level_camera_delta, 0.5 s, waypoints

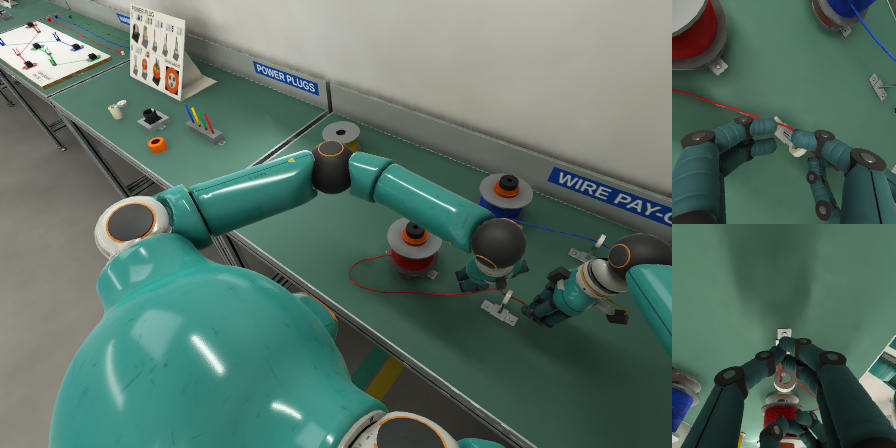R 329 670 330, -24 95 17, -58 0 -81, 0, tips 0 -7 146, 12 3 148, -12 3 148. L 254 644 386, 25 92 30, 96 -28 6, 13, tips 0 16 129, 12 -15 131, -12 -15 131. Base. Camera 744, -7 76 65, 100 9 0

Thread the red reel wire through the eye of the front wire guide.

R548516458487505484500t500508497i500494497m500494497 L451432496500500501499t500500500i500500500m500500500 B501500500
